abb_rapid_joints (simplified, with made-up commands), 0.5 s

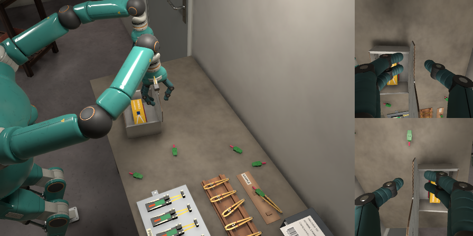R joints 127 50 -72 67 96 -102 -127, 622 -137 226, 10 -2 -99, -99 12 -10, 35, tips 0 -27 145, 12 25 146, -12 26 146. L joints 130 45 -79 53 -81 98 30, 658 138 224, 10 -1 -99, 99 -12 10, 36, tips 0 27 145, 12 -26 146, -12 -26 146. Torso joints 383. Base. Camera 403 -938 986, 24 65 -72, 94 -35 -1
T_ROB_R: MoveAbsJ [126.9,49.8,-72.2,67.0,96.1,-101.6,-126.7], v10, fine, tool0;
T_ROB_R: g_MoveTo 35.0;
T_ROB_R: Set_thumb [0.0,-26.6,145.1];
T_ROB_R: Set_index [11.5,25.2,146.2];
T_ROB_R: Set_middle [-11.5,25.8,146.2];
T_ROB_L: MoveAbsJ [129.7,45.0,-78.5,53.0,-80.7,98.0,30.4], v10, fine, tool0;
T_ROB_L: g_MoveTo 35.6;
T_ROB_L: Set_thumb [0.0,26.9,145.2];
T_ROB_L: Set_index [11.5,-25.9,146.1];
T_ROB_L: Set_middle [-11.5,-25.8,146.2];
Set_torso [382.6];
Set_base [0.0,0.0,0.0];

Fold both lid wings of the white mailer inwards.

T_ROB_R: MoveAbsJ [123.7,48.0,-72.1,65.5,95.6,-99.8,-127.8], v80, fine, tool0;
T_ROB_R: g_MoveTo 22.3;
T_ROB_R: Set_thumb [0.0,-19.6,145.1];
T_ROB_R: Set_index [11.5,18.4,146.2];
T_ROB_R: Set_middle [-11.5,19.0,146.2];
T_ROB_L: MoveAbsJ [127.1,42.7,-78.8,51.3,-80.5,96.5,30.2], v80, fine, tool0;
T_ROB_L: g_MoveTo 22.9;
T_ROB_L: Set_thumb [0.0,19.8,145.2];
T_ROB_L: Set_index [11.5,-19.1,146.1];
T_ROB_L: Set_middle [-11.5,-19.0,146.2];
Set_base [-0.1,0.0,0.0];
